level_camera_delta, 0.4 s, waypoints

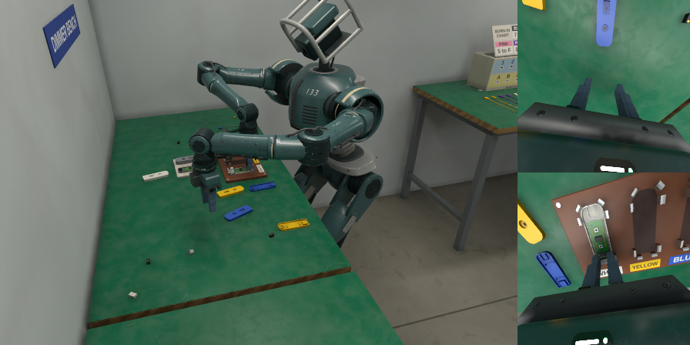R -53 723 1311, -1 100 -1, -25 0 97, 13. L -165 668 972, 0 100 0, 48 0 -88, 43. Base. Camera 1560, -1 50 87, 100 2 0

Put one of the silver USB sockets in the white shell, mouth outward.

R500504500500500500494 L500500500 B500500500
